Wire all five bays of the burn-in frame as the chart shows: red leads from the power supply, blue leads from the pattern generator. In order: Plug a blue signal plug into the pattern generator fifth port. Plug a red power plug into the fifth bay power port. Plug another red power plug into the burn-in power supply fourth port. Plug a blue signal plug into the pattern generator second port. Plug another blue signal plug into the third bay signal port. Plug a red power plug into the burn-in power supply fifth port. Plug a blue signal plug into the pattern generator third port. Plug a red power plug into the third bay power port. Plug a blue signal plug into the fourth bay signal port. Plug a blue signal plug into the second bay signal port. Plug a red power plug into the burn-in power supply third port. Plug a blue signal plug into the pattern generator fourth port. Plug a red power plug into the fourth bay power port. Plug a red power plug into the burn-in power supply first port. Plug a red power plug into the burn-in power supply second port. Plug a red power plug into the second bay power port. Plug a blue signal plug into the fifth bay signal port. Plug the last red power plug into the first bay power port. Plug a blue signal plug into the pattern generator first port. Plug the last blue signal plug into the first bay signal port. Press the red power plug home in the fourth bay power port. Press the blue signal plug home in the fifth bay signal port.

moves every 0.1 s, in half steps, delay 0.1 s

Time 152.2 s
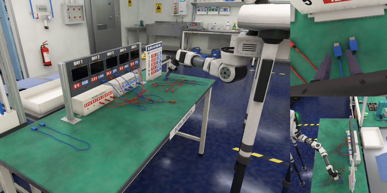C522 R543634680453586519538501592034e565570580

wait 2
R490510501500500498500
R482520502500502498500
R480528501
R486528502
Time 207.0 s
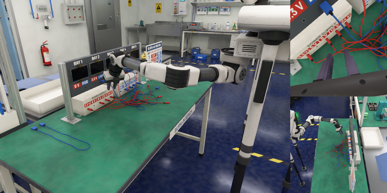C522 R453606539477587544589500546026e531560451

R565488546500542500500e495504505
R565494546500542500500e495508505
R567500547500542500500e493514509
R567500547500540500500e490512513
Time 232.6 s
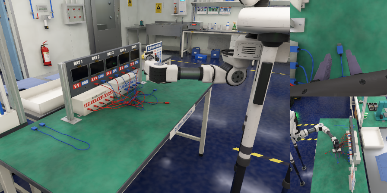C522 R516626616517587547594500467034e516572499

R506556515e502530516
R501526508e501510510
R502510502e500498502
hold
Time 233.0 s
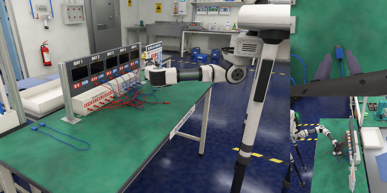C522 R517634618517587547594500466034e517576501

hold
hold
hold
R500514504500504500500
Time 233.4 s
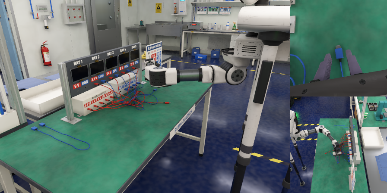C522 R517634618517587547594500466034e516576501

R501526508500508500500
R503534510498508500500
R503530506
R501526504500502500500
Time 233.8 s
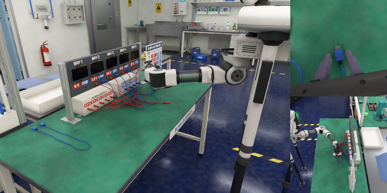C522 R518639620519587546592500462034e517579504

R500522502
R500514502
hold
hold
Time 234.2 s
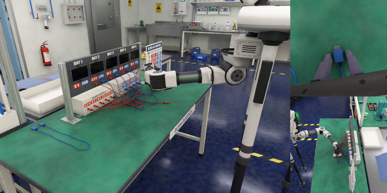C522 R518642620520587546592500461034e517581504

R500500500500500500476
hold
hold
hold
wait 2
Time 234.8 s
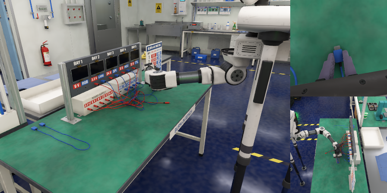C522 R518642620520587546592500461020e517581504

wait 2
R498484498500494500500
R497464494500488500500e496468487
R493434491500478500500
R495414489500472500500
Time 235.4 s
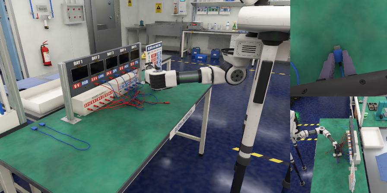C522 R517639620518587547594500465019e517579503

R500394500500468500500e500426488
R507392509500468500500e502422500
R512410518500466498500e504426513
R512438520500464498500e506442517
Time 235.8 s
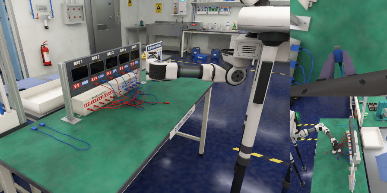C522 R517617620506587549599500488019e517562501

R508464517500462498500
R504480515500460500500
R504492513500460500500
R504496513500460500500
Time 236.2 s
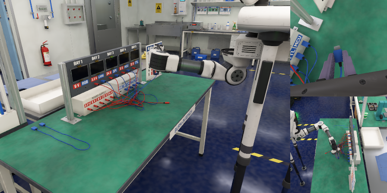C522 R518611623492587549599500515019e518553505

R502498514500460500500e508470529
R498500516500460500500e510472535
R496500516500460498500e510476535
R492500517500460498500
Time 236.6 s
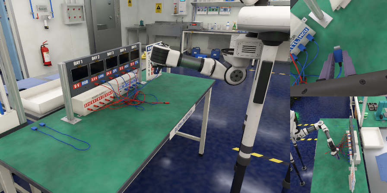C522 R518610626479587545591500542019e520548511

R483498526500460500500
R469498536500460500500
R459498541500460500500
R455498541500462500500e516500563
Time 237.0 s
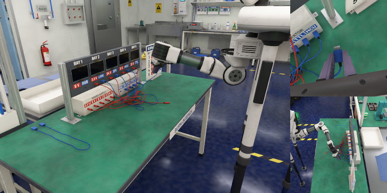C522 R515610630469587539578500562019e521547519

R462496533500470500500e516498550
R473496525502480500500
hold
hold
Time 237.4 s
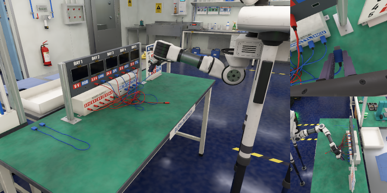C522 R507609637461587531563500578019e524548529

R500500500500500500500
hold
hold
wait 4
R495492509500496500500
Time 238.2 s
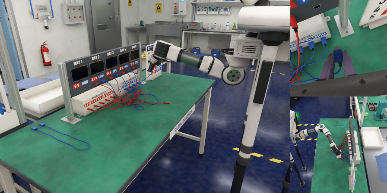C522 R507610637461587531563500578019e524548529

R488484517500492500500
R483476526500490500500
R480472528500488500500
R474474527500488500500
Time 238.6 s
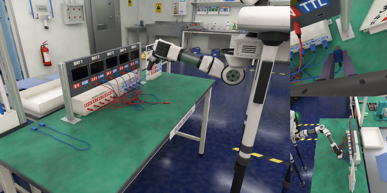C522 R503606641459587528558500582019e526548535

R471478523500488500500
R464490514500490500500e511498522
R463498505
R464504499502496500500
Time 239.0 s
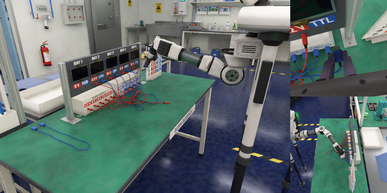C522 R497603644457587526552501585019e529548539

R466506500
R471504504
R479502507500498500500
R489500507
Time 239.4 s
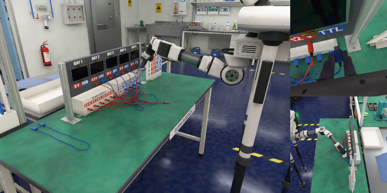C522 R491604645457587526551500586019e529550541

hold
hold
hold
R492498503498500502500
R483496506498500504500
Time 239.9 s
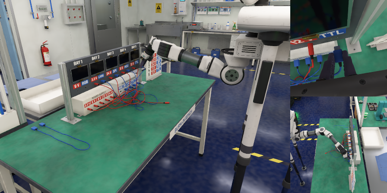C522 R490604645457587525551501586019e529550542

R483498508
R485500508
R487500508
R487498508
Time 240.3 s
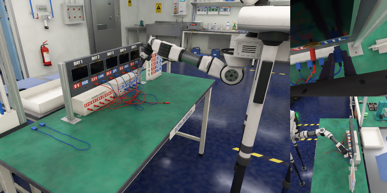C522 R486603647456586524551502586019e530551544

R487500508
R487500508
R485500508
R483500510
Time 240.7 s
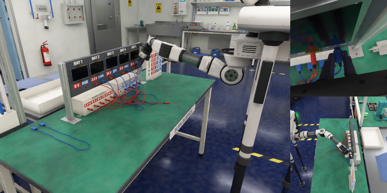C522 R485603648456587524551502586019e531552546

R483500510
R483500510
R487500508
R487500506
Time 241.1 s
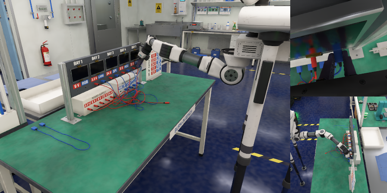C522 R484603649457587523551502586019e532553548

R494500503
R500500500e496488487
R502500498
hold
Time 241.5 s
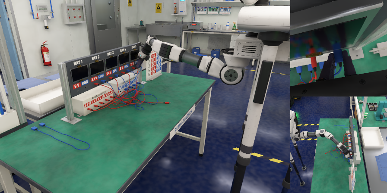C522 R484603649456586524551502586019e531552547

hold
R502500498500498500515
hold
hold
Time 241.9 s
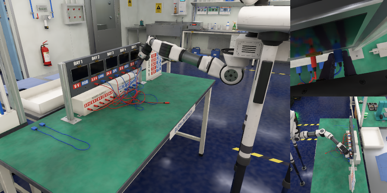C522 R484603649455586525550502586019e531552546

hold
hold
hold
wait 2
R511486495500502500492
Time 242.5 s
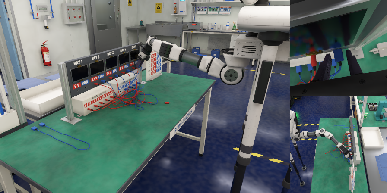C522 R484603648455586524550502587034e531552546

R522472489500502498500
R533460476500506498500
R539462465500512498500
R537478460500524498500
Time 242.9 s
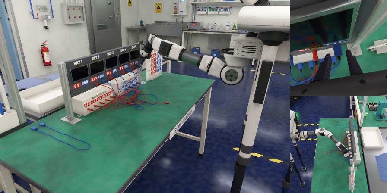C522 R488599646456586525552501586034e530548543

R529496459500534498500e471490426
R521512458500540498500e471500424
R519516458500540500500e473506424
R520518456500540500500e475514426
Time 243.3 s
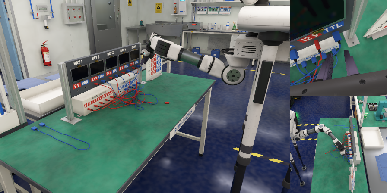C522 R495597637464586535571500571026e523546525

R522518456500542500500e478516431
R520518456500542500500e482518433
R520518456500540500500
R520518456500540500500
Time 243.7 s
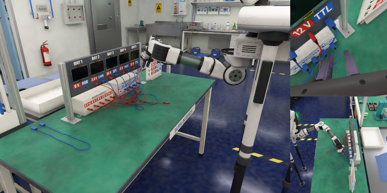C522 R499600629474586543586500551026e520548514

R520518454500540500500
R520518454500542500500
R522518454500542500500e494526449
R522518454498540500500e496528451
